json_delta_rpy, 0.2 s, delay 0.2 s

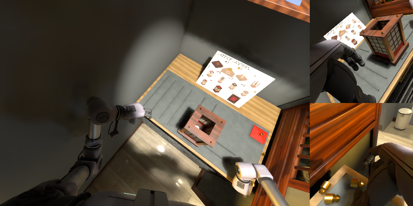R 49 -600 34, 1 -58 -81, -97 21 -15, 23, tips 15 20 108, 23 73 109, 5 43 74, -11 40 67, -27 37 60. L 330 89 323, -4 -18 -98, -51 85 -13, 63, tips 15 -7 124, 24 -86 126, 5 -86 126, -11 -40 66, -27 -38 59. Base. Camera 215 7 879, 36 5 -93, 13 -99 0

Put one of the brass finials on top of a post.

{"right": {"position": {"x": -1.1, "y": -6.1, "z": -9.5}, "rotation": {"roll": -2.5, "pitch": 0.1, "yaw": -0.7}, "grip": 0.15, "index": {"index_x": 0.7, "index_y": -3.5, "index_z": 0.0}}}
